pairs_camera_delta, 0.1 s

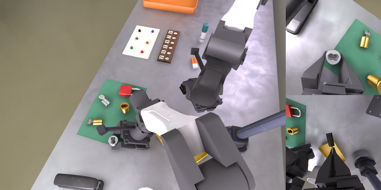R 148 3 624, -11 57 82, 97 -12 21, 1. L -101 164 665, -49 56 67, -14 -81 57, 41. Camera 662, -4 -54 -84

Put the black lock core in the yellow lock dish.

R: position x=+4 y=+3 z=+2 rotation rx=+0.7 ry=-0.3 rz=+0.4 grip=-1 | L: position x=-1 y=-1 z=+1 rotation rx=+0.5 ry=-0.2 rz=+0.1 grip=+9
